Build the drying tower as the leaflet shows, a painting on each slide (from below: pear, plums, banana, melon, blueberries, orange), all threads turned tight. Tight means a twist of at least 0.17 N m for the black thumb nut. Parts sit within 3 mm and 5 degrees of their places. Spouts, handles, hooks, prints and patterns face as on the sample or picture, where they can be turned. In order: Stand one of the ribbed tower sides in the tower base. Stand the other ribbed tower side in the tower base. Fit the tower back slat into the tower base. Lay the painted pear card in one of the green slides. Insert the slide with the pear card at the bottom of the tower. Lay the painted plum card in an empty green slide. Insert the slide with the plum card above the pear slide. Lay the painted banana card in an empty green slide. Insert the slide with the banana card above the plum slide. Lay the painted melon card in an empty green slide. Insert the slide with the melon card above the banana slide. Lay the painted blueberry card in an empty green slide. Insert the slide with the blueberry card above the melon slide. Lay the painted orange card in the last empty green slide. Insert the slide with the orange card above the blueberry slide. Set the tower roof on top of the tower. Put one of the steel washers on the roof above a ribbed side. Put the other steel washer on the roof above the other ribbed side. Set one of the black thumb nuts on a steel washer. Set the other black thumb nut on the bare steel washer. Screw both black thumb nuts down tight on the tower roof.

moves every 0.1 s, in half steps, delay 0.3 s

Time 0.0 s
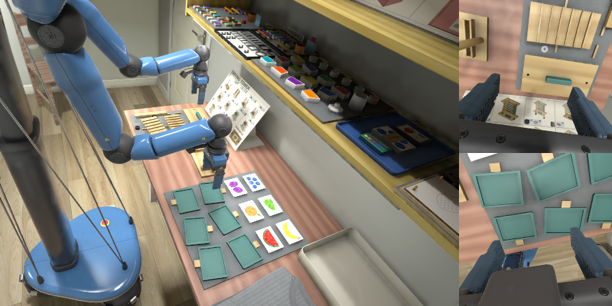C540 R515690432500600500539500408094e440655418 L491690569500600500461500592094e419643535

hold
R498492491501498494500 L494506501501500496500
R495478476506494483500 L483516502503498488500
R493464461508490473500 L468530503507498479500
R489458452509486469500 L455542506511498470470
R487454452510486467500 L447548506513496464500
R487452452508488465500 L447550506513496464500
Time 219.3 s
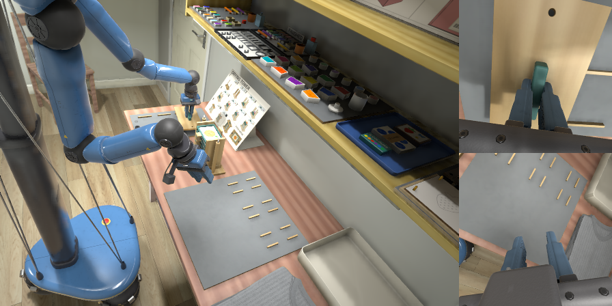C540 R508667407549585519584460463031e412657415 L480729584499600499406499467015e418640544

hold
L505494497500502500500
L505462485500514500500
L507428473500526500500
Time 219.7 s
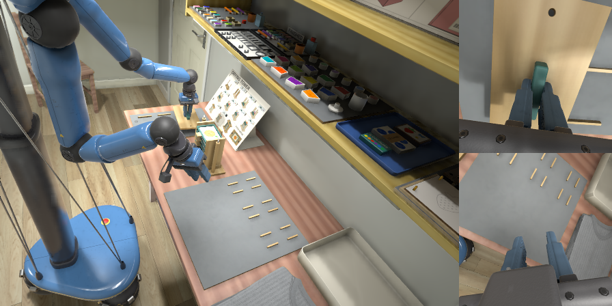C540 R508667407549585519584460463031e411657415 L480729584499600499406499467015e417640544

L513408466500534500500
L516402460500536500500
L518400461500538500500
L520402459500538500500
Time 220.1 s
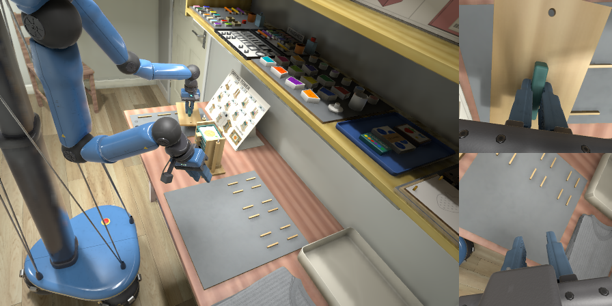C540 R507667407549585518583459463031e412657415 L482715579500600500401500484015e414644539

L521408455500538502500
L520416449500538502500
L522426439498538500500
L522438429498538500500
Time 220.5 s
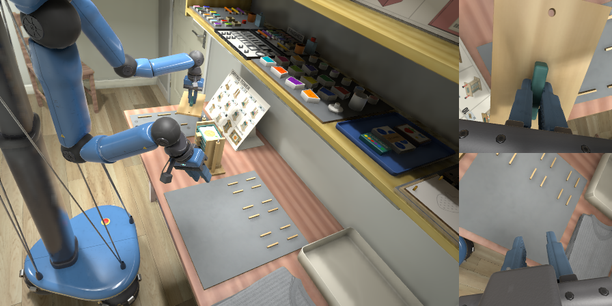C540 R508667407549585519584460463031e412657415 L486694570500600500401500512015e414645535

L525454417500536500500
L524468409500536500500
L526480401500536500500
L528486398500534500500
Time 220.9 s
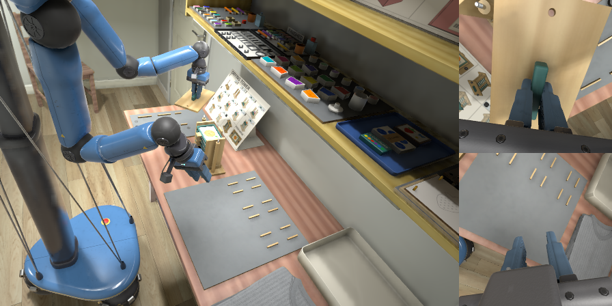C540 R507667407549585518583459463031e412657415 L492680552500600500410500543015e418644530

L531490396500532500500
L536494399498528500500
L549502408498520500500
L559508418500512500500
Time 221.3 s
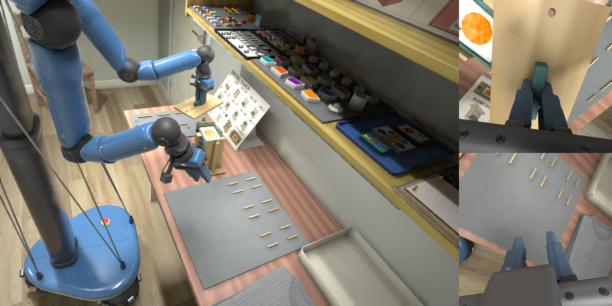C540 R508667407549585518583460463031e412657415 L497677532500600501422499563015e422643522

L556510432
L547508450498510500500
L525504474498544498500
L507500493498580498500
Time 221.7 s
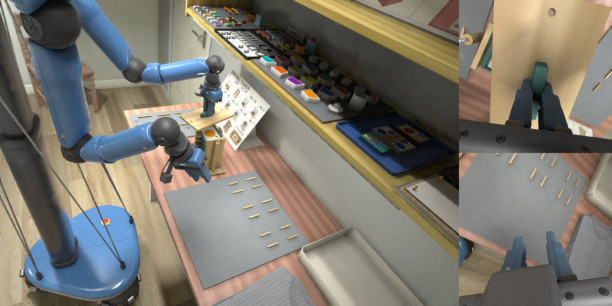C540 R508667407549585518583460463031e412657415 L510679512499600500430499572015e431636514

L498498502500596500500
L497496504500600500500
L500498500500600500500
L500500500500600500500
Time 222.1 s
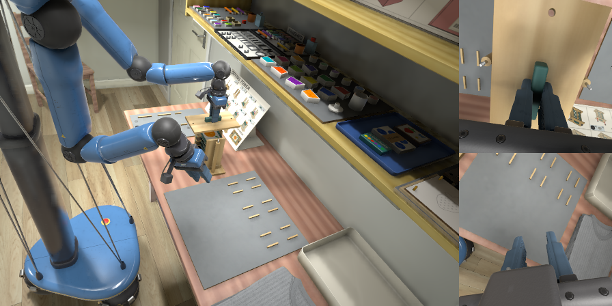C540 R508667407549585519584460463031e412657415 L512680510500600500474500597015e434634513

L500498500500600500500
L500498500500600500500
L500498500500600500500
L498500500500594498500
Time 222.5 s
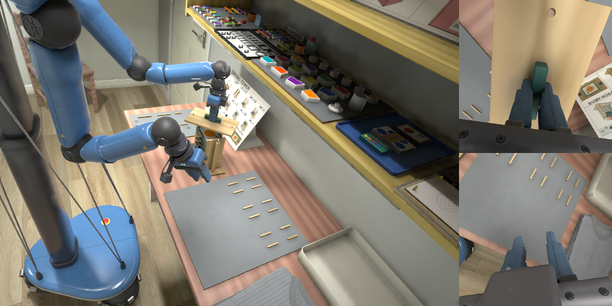C540 R508667407549585519584460463031e412657415 L512680510499600500549500587015e434634513

L498510500500558498500
L498518500500520500500
L500512500
L500504500
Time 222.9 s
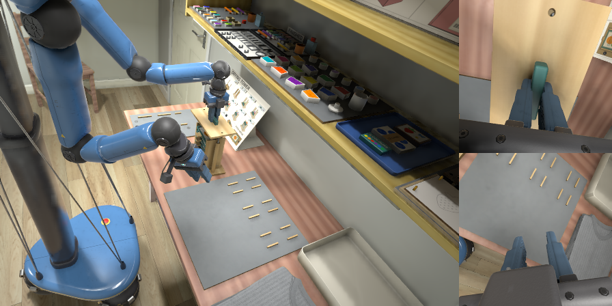C540 R507667407549585519583460463031e412657415 L512682510500600500592500540015e433635513

hold
hold
hold
hold
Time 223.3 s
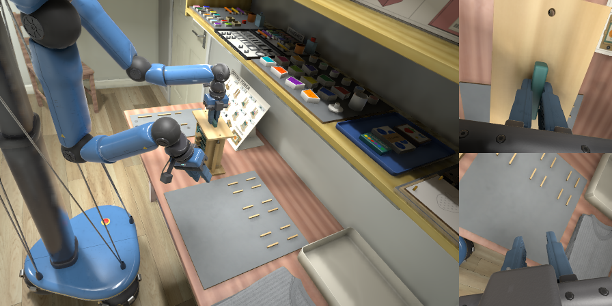C540 R507667407549585519584460463031e412657415 L512683510500600500592500540015e433635513

hold
L498496502
hold
L498498500
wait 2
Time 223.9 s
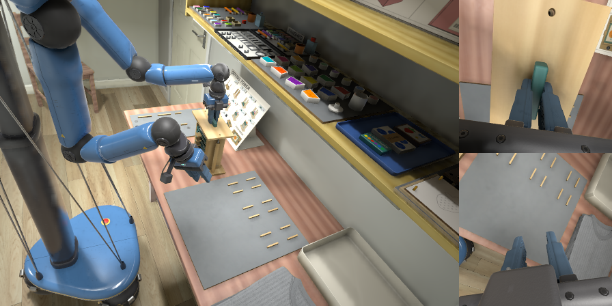C540 R508667407549585519584460463031e412657415 L512683510500600500592500540015e433635513

L498504500
L496512499
L496516499
L498518500
L498510500500500498500
L500502500
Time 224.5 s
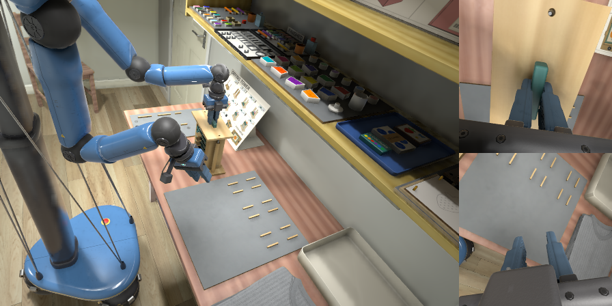C540 R508667407549585519584460463031e412657415 L511685510500600500592500540015e432635513

hold
hold
L500504500
L500512500
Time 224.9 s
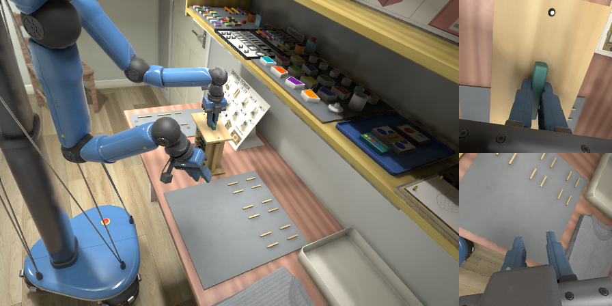C540 R508667407549585519584460463031e412657415 L511687510501600500592499540015e431636513

L498516500
L498516500
L498510500
hold
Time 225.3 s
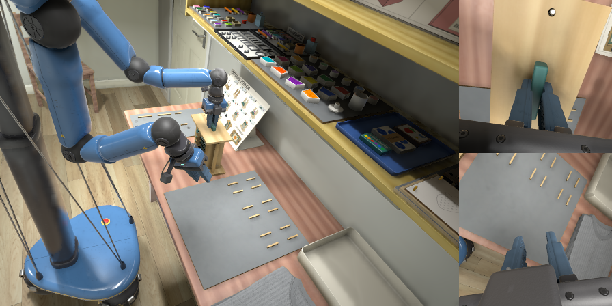C540 R508667407549585519584460463031e412657415 L511689510501600500592499540015e431636513

hold
L500500500500500500510
hold
hold
hold
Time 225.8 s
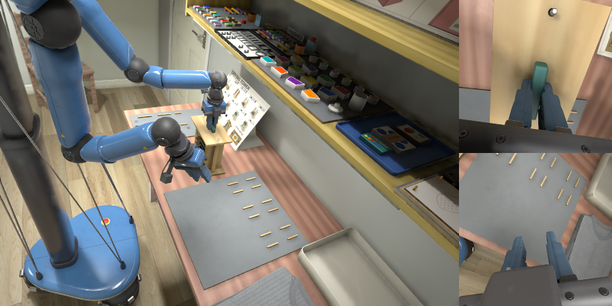C540 R508667407549585519584460463031e412657415 L511691510501600501592499540015e431636513

L500496500
L500472500
L497448504
L485450526500498500500
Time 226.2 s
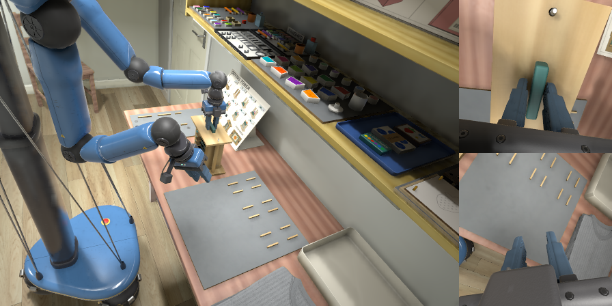C540 R507667407549585519584460463031e412657415 L511690510501600501592499540025e431636513

L467468553500494502500
L451480570500490502500
L442490576500486500500
L430512568500478500500
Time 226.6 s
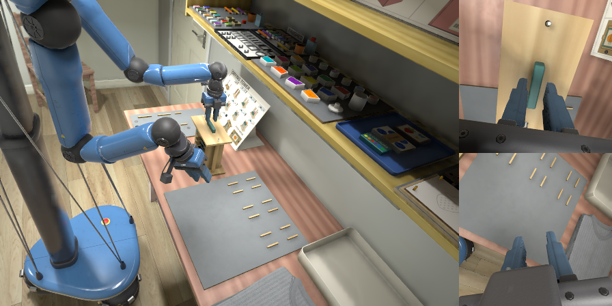C540 R508667407549585519584460463031e412657415 L507681518500600500590500543025e429638516

L422532556500472502500
L417544549500468500500
L415550546500466500500
L416552544500466502500
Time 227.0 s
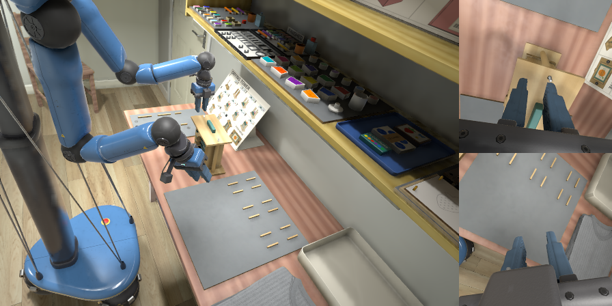C540 R507667407549585519584460463031e412657415 L493683531500600500583500556025e416646521

L416550544500466502500
L415552546502466500500
L415552546502466500500
L415552546500466500500
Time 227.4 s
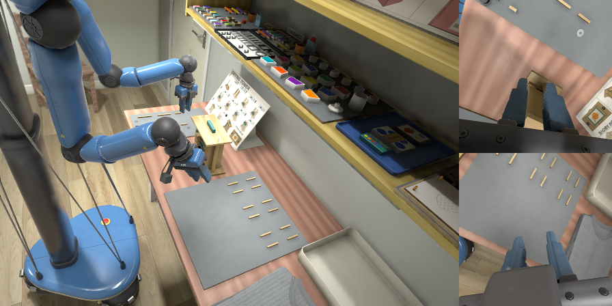C540 R507667407549585519584460463031e412657415 L474694541500600500566500575025e398653522

L415552546500466500500
L416552544500466500500
L416552543500466500500
L414554542502464502500
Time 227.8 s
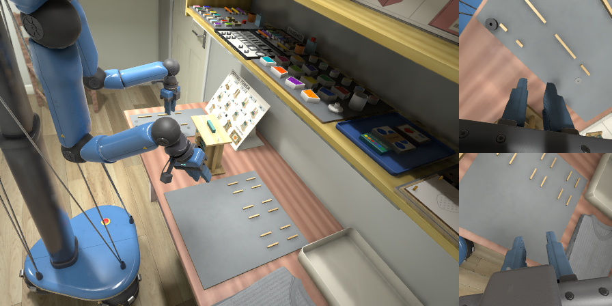C540 R507667407549585519584460463031e412657415 L453708553501600500540500591025e382656519

L415556540502466502500
L415558538502466500500
L415560536500466500500
L416560534500466500500
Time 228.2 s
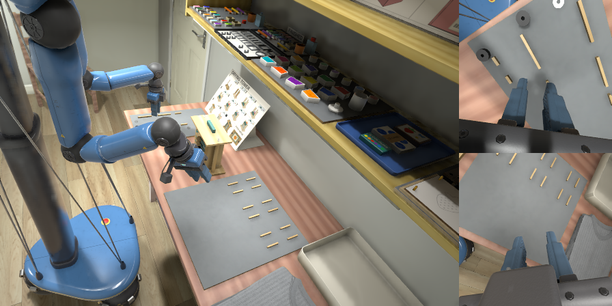C540 R507667407549585519584460463031e412657415 L436718561500600500518500598025e372657514

L420556531502468500500
L440542523502476502500
L466524516502486502500
L486510507
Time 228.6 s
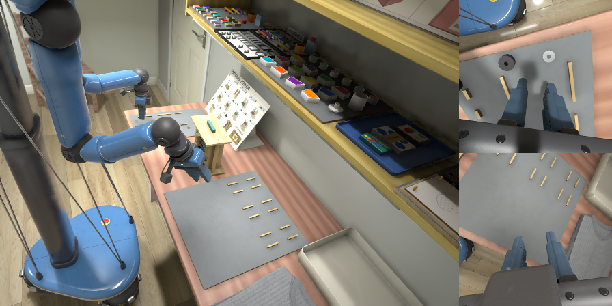C540 R507667407549585519584460463031e412657415 L417732568501600499492501600025e368656508

L496502501500498500500
hold
hold
L500508500
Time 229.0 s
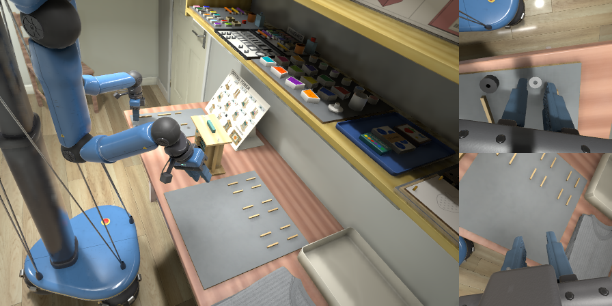C540 R508667407549585519583460463031e412657415 L413735570500600500485500599025e368656507

L500516500
L500520500
L500522500
L500514500
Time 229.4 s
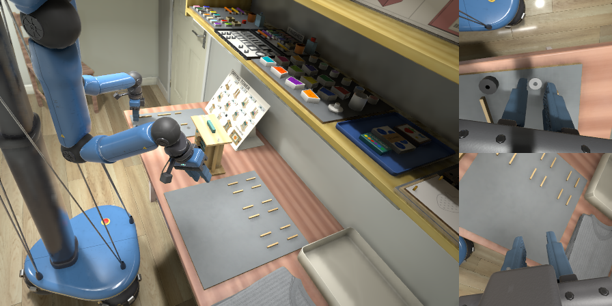C540 R507667407549585519583460463031e412657415 L413737570500600500485500599025e368656508

L500504500
L500502500500500500489
hold
hold
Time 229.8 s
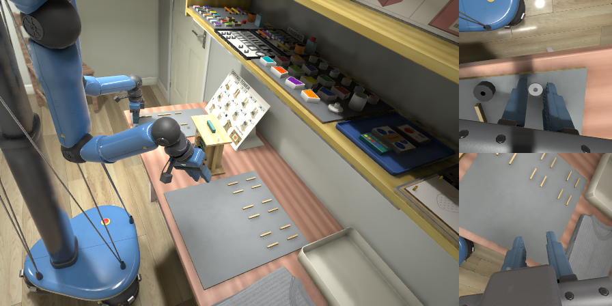C540 R507667407549585519583460463031e412657415 L413740570500600500485500599025e369656508

hold
hold
L500502498500500500500
hold
L500502498500500500495
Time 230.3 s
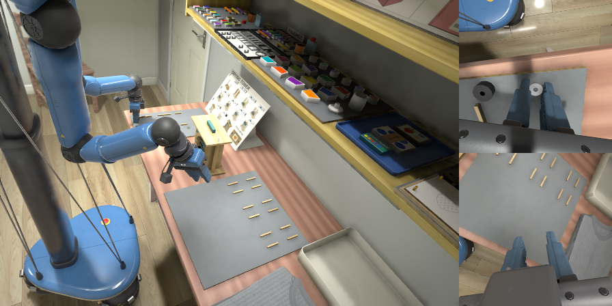C540 R507667407549585519583460463031e412657415 L413740570500600500485500599017e369656508

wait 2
L500484500
L503466495
L525452478500496500500
L547448458500492500500
L562448445498490500500
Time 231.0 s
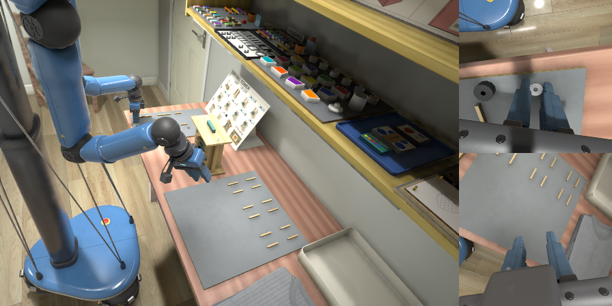C540 R507667407549585519583460463031e412657415 L413736570500600500485500599017e368656507

L570450436498488500500
L574452433498488500500
L576454434498488500500
L576452436498488500500
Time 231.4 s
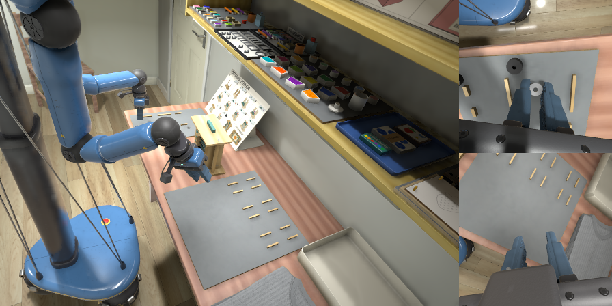C540 R507667407549585519583459463031e412657415 L424726560499600500479499598017e365656508

L576452436498488500500
L576452436498488500500
L576450436498490498500
L578450436498492498500
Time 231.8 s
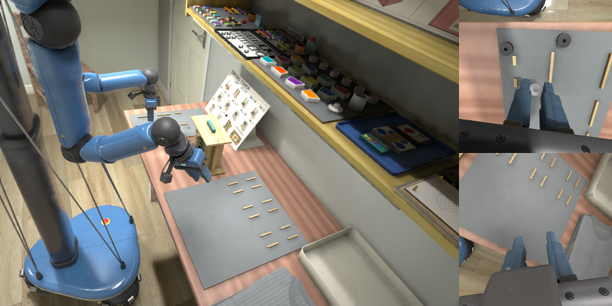C540 R507667407549585518583459463031e412657415 L440715546499600500470499595017e369656513

L580450436500492500500
L580448438500492500500
L577448440498492500500
L577450440498494500500
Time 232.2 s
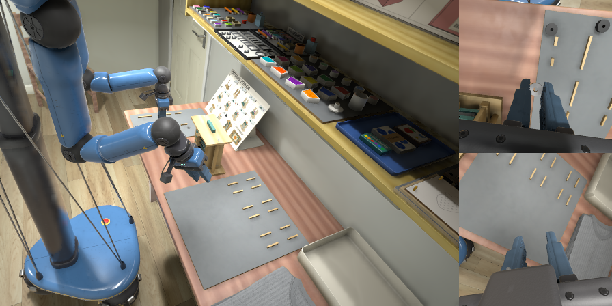C540 R507667407549585518583459463031e412657415 L457705532500600500463500593017e381656517

L577450440498494500500
L577452440500492500500
L579456442500492500500
L583464443498490500500
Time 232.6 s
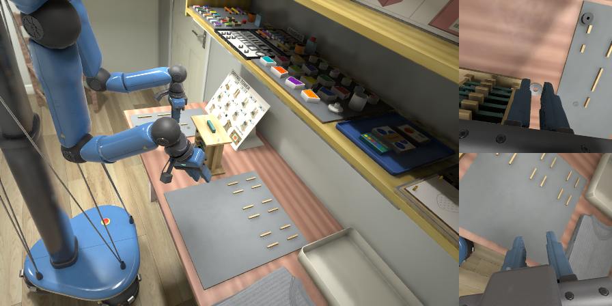C540 R507667407549585518583460463031e412657415 L474693518500600500458500591017e399653516

L587472444498486500500
L590482446500482498500
L592490447500478498500
L594496447498476498500
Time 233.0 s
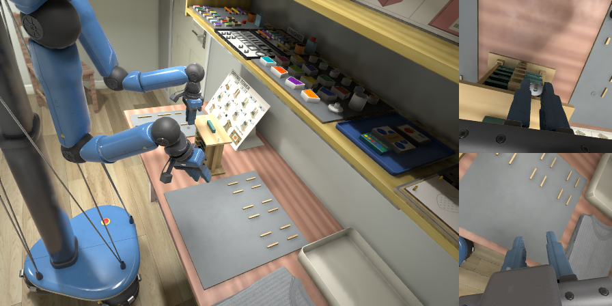C540 R507667407549585518583459463031e412657415 L492685505499600500451500587017e418645511

L593500451498478498500
L568502467500484498500
L538500481500490498500
L516500493
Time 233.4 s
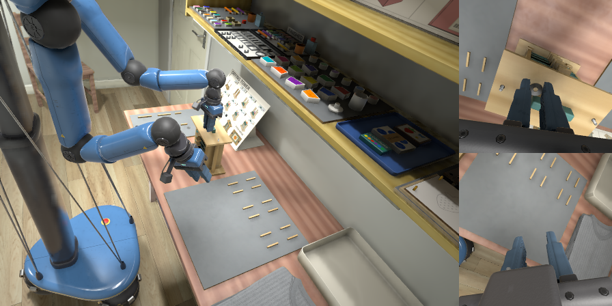C540 R507667407549585518583459463031e412657415 L516683492499600500435499576017e437630505

hold
hold
L500500500
hold
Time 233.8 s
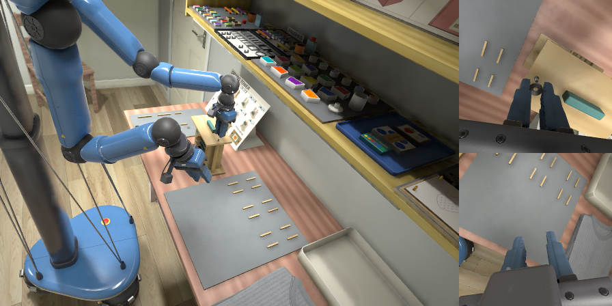C540 R508667407549585519584460463031e412657415 L521683489500600500432500573017e442624503

hold
hold
hold
L498518502
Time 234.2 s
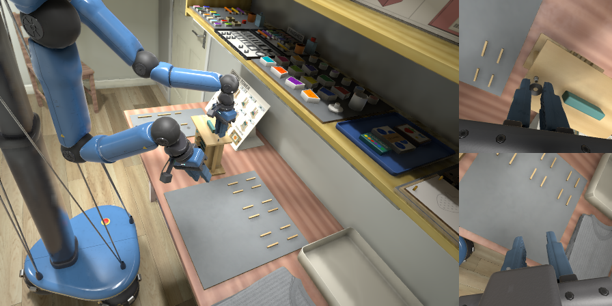C540 R508667407549585519584460463031e412657415 L521683489500600500432500573017e442624503

L496534501
L498528502
L500516500
L500514500
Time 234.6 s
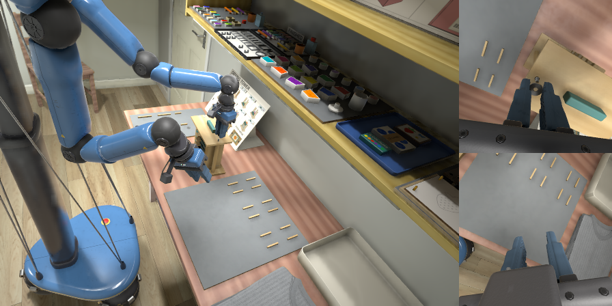C540 R507667407549585519583460463031e412657415 L521687489500600500432500574017e442625503

L500516500
L500510500
hold
hold
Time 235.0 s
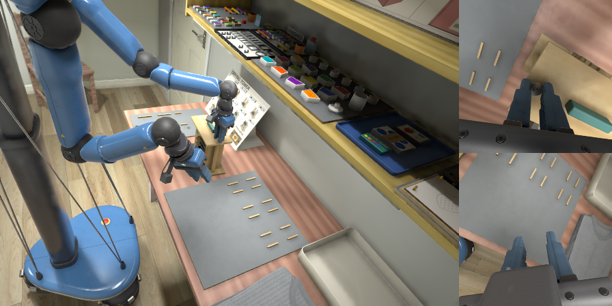C540 R508667407549585519584460463031e412657415 L521690490500600500432500574017e442624503

L498500500500500500510
L498500500500500500507
hold
hold
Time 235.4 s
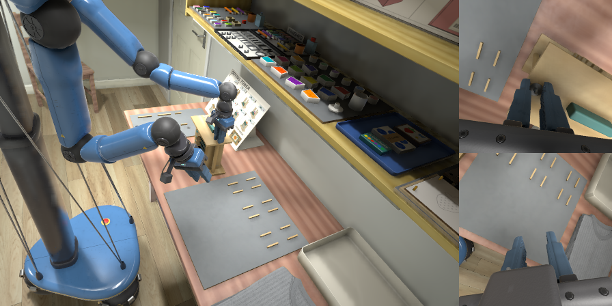C540 R507667407549585519583460463031e412657415 L520691490500600500432500574017e442624503

L500490500
L500474500
L493460513500494500500
L479450533500482500500
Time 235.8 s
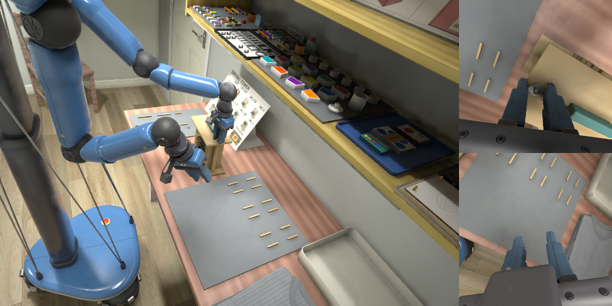C540 R508667407549585519584460463031e412657415 L521690489500600500432500574024e442624503

L466452557500474502500
L459464575500470502500
L456482587500466500500
L456500597500466500500
